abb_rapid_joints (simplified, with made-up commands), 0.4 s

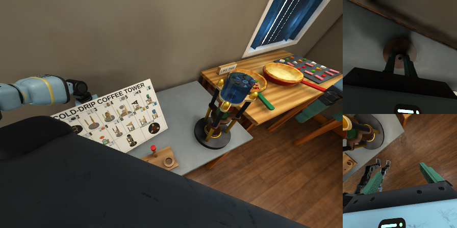R joints 125 54 -86 101 -79 103 -155, 484 -300 1102, 0 0 -100, 39 -92 0, 102. L joints 99 74 -109 70 98 -59 47, 423 621 790, 0 0 -100, 80 -60 0, 23. Torso joints 449. Base. Head 20 52. Camera 159 26 1357, 58 21 -78, 34 -94 0
T_ROB_R: MoveAbsJ [124.5,54.1,-86.1,101.0,-79.4,102.5,-154.7], v10, fine, tool0;
T_ROB_R: g_MoveTo 101.7;
T_ROB_L: MoveAbsJ [98.9,74.4,-109.2,70.3,98.2,-59.4,47.4], v10, fine, tool0;
T_ROB_L: g_MoveTo 23.0;
Set_torso [449.3];
Set_base [0.0,0.0,0.0];
Set_head [20.2,51.6];

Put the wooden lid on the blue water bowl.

T_ROB_R: MoveAbsJ [124.5,54.2,-86.1,101.1,-79.4,102.5,-154.6], v10, fine, tool0;
T_ROB_L: MoveAbsJ [100.9,76.2,-108.2,73.0,96.4,-62.0,48.9], v30, fine, tool0;
T_ROB_L: g_MoveTo 18.9;
Set_base [0.1,-0.2,0.0];
